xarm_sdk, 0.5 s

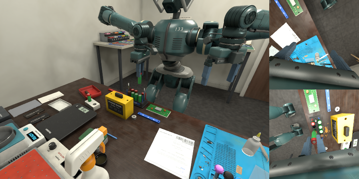R 405 -23 177, 0 -1 -100, 100 0 0, 16. L 401 323 231, 0 -1 -100, -76 65 -1, 110. Base. Camera 950 316 436, -72 -49 -48, -57 82 0
right.set_servo_cartesian([404.6, -22.7, 177.2, -179.8, 0.5, 90.0])
right.set_gripper_position(127)
left.set_servo_cartesian([401.2, 323.2, 230.8, -179.7, -0.1, -130.8])
left.set_gripper_position(850)
base.move(0.0, 0.0, 0.0)

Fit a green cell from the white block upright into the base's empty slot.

right.set_servo_cartesian([404.3, -22.0, 146.3, -179.9, 0.4, 90.0])
right.set_gripper_position(67)
left.set_servo_cartesian([401.2, 323.3, 231.0, -179.7, -0.1, -130.8])
base.move(0.1, 0.0, 0.0)
